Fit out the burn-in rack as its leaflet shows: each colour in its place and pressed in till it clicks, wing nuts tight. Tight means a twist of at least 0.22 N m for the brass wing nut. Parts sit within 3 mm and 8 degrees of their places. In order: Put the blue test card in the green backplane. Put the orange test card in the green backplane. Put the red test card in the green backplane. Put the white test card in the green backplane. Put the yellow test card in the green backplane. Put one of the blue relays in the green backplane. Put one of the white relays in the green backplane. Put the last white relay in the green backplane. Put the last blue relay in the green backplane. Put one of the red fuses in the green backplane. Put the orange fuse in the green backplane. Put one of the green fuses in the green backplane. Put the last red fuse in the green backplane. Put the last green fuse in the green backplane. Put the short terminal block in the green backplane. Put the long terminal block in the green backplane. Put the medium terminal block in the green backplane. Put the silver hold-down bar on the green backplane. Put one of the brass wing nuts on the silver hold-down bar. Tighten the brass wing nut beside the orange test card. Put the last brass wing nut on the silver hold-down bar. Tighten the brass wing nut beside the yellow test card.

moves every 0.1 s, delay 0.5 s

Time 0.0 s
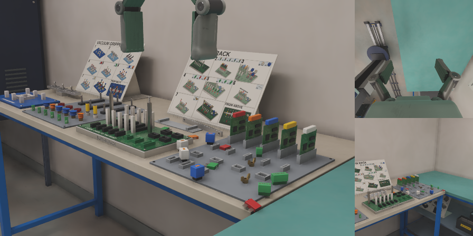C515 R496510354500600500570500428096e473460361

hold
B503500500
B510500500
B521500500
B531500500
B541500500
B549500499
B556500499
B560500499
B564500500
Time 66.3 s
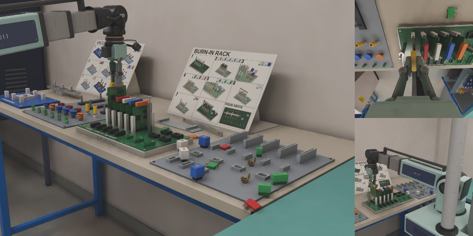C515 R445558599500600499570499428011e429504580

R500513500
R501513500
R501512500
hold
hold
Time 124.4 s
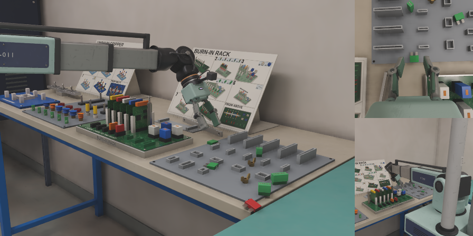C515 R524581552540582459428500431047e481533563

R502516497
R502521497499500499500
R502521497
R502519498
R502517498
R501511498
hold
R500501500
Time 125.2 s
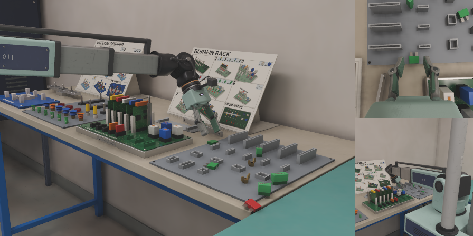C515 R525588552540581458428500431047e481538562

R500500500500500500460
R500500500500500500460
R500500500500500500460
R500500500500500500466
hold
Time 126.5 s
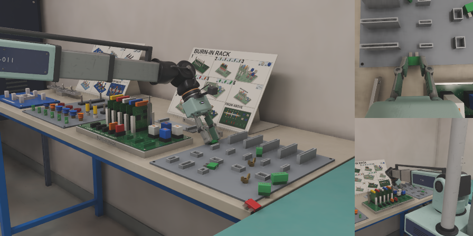C515 R525592551540581458428500431028e481542562

R469447508484475511500
R457457511478466515500
R450466513473460519500
R446474514471457521500
R444480515469456523500
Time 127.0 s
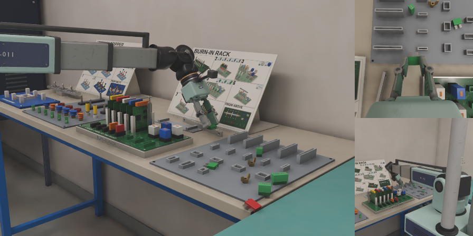C515 R522575552541581458435493424028e478527562

R444483514469457524500
R444483514468458524500
R445483514468459525500
R445483515467459526500
R445484514466460526500
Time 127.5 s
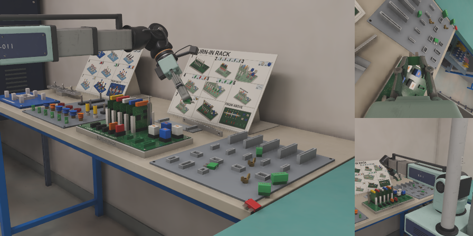C515 R500559558546575453496449414028e455517568

R444484514466461527500
R444487514466462527500
R445491514465463528500
R446501514465464528500
R449511514466467527500
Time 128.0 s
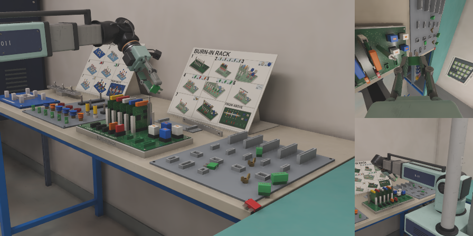C515 R475551564550568447563429469028e430513575

R456524512471472524500
R465534509476478520500
R475542506483485514500
R483546504489490510500
R491548503495495506500
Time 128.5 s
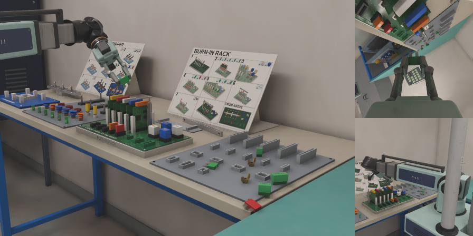C515 R450549571555561443583467545028e406515581

R496547501498497503500
R499541501
R499532500
R499519500
hold
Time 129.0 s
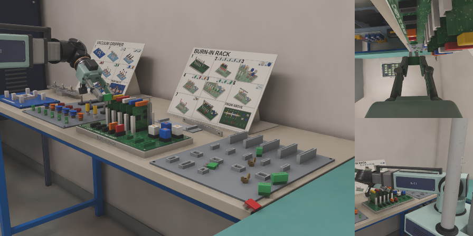C515 R438567573556557440573499568028e396532585

R500502500
hold
hold
R500501500
R500503500
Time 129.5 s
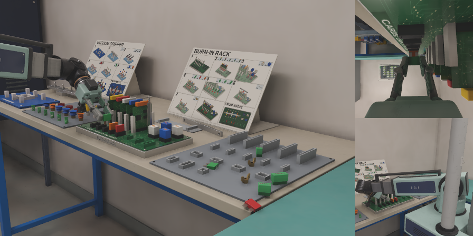C515 R438580574557557441572500569028e396543585

R501505500
R501506499
R501508499
R500510499
R500511499
R501513499
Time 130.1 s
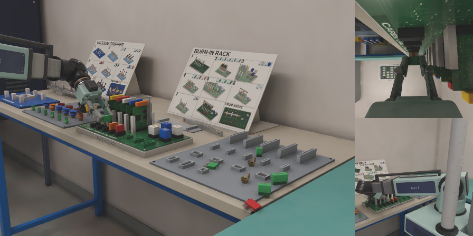C515 R438581574557557441572500569028e396544585

hold
hold
hold
R501502500
R500500501
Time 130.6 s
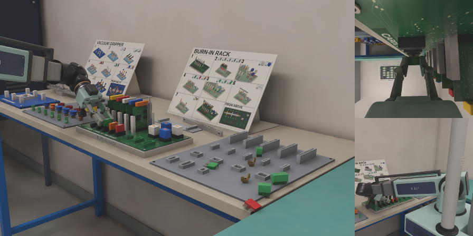C515 R438585573557556440572500569028e396547585

hold
R500499501
hold
hold
R500500501500500500510
R500500501500500500507
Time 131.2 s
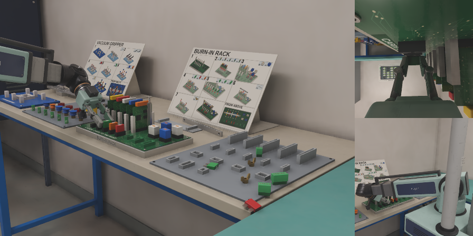C515 R438585573557557440572500569028e396547585

hold
hold
R500494500
R500483500
R503472495503502499500
R510466485508506497500
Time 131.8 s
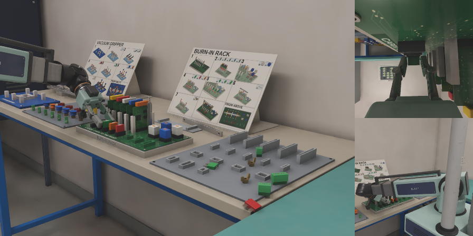C515 R438586574557557441572500569035e396547585

R521472472515511494500
R531486460521517492500
R537498452525521490516
R540503449527524489500
R540504448527525490500
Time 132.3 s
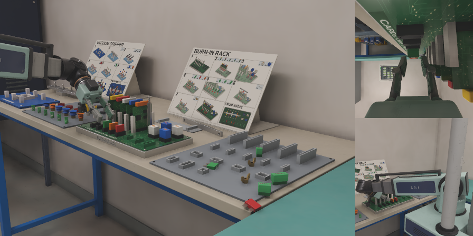C515 R439577572556559441574496567035e397539583

R540504448527526491500
R540504448526527492500
R540504448525528492500
R540505448523529493500
R540504448523530494500
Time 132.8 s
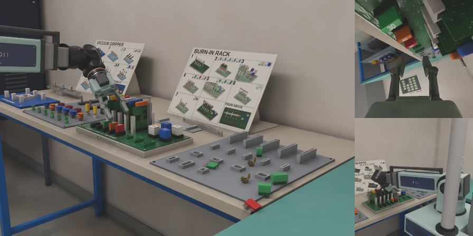C515 R455574551547572450588465532051e413530560

R541504448522530495500
R541504448521531496500
R540504448520532497500
R540504448519533498500
R540504448518533499500
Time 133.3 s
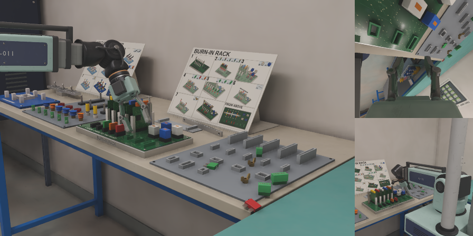C515 R474576527536585462585454476051e433526535

R540504448517533501500
R540504448517534502500
R540504448516535503500
R541504448514535503500
R540504448513535505500
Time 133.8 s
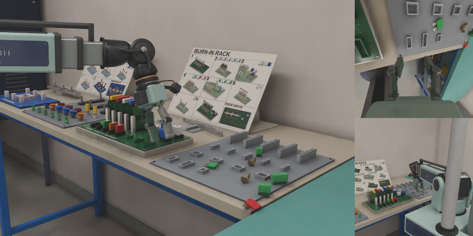C515 R492578503524594476557467425051e455524510

R540503448512535506500
R540503448512535507500
R540503448511535508500
R540504448510535509500
R540504448508535510500
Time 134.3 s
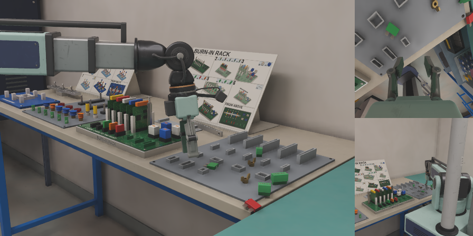C515 R511580480510599491509490401051e480523484

R539504450507534511500
R533506458505529510500
R523511470504520508500
R512511483502511505500
R505507493501505502500
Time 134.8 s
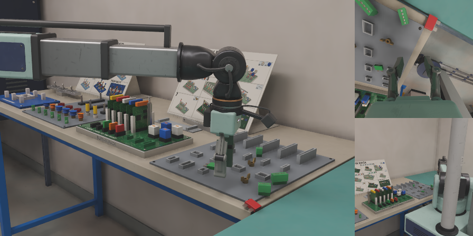C515 R529582456496600507455505411051e506524456

hold
hold
hold
R500509499500500501500
R501518498500501502500
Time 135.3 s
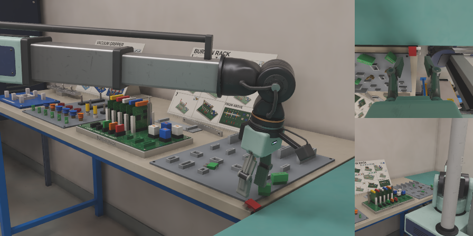C515 R539585443488598515430503429051e521528440

R501524498
R501522499
R500513500
hold
hold
R499500500500500500460
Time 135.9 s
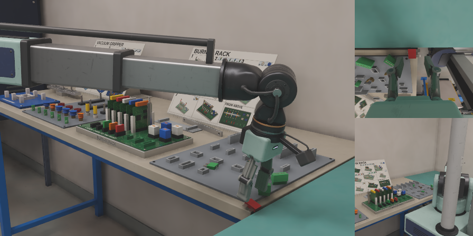C515 R539589443487598516429502429051e522533439

R499500500500500500460
R500500500500500500460
R500500500500500500460
R500501500500500500490
R500501500499500500490
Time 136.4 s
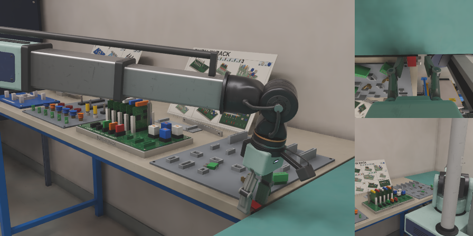C515 R539594443487598516429502430051e522536439

R500501500500500500490
hold
hold
hold
hold
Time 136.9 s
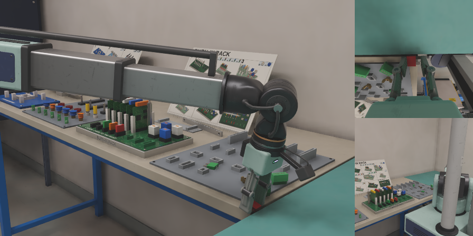C515 R539594443487598516429502430033e522536440

R500490501500497500500
R498480505500492498500
R493475514501477494500
R488479525502462490500
R485487532502450487500
R484494535501445486500
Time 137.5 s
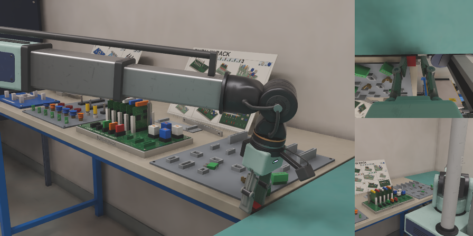C515 R539593443487598516430502429033e522535439

R483497535500443486500
R483498535499443487500
R484500534498445488500
R485503531497449489500
R489511524497461491500
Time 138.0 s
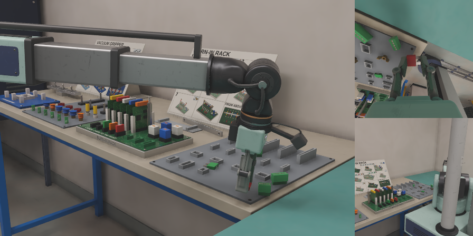C515 R534585453494599512481510402033e513528451

R492518516498474494500
R496521508499486497500
R499519503
R500511500
hold
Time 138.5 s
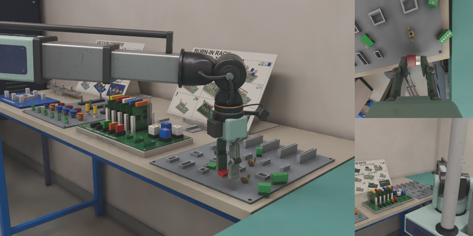C515 R527586468504600507560503420033e500528466

R500501500
R500501500
hold
R500501500500500500510
R500501500500500500506
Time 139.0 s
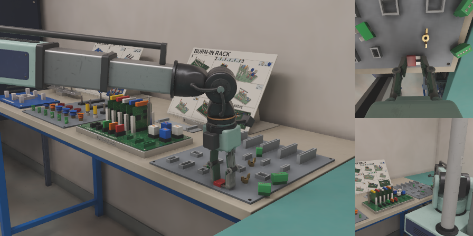C515 R526593470506600507569501428033e498534468

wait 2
R500499500
R500492500499503499500
R499484501498508498500
R498482502495520495500
R498485503492532492500
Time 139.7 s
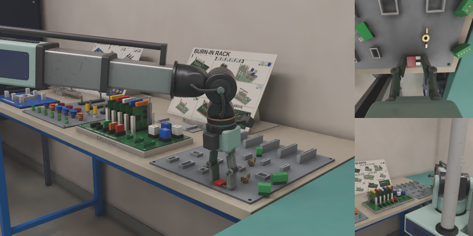C515 R526593470506600507569501428039e498534468

R497489504491541488500
R497492504491544485508
R496493504493545482500
R497494504495545479500
R496494505497544477500
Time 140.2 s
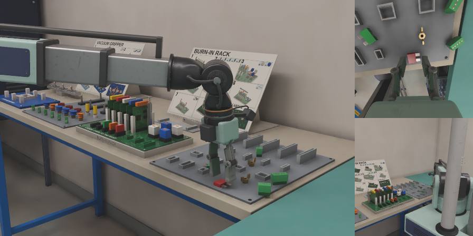C515 R525588470512599500552493415039e494529472

R496493504498543475500
R497493504499540473500
R497494504500536473500
R497495503501528477500
R498496503502520483500
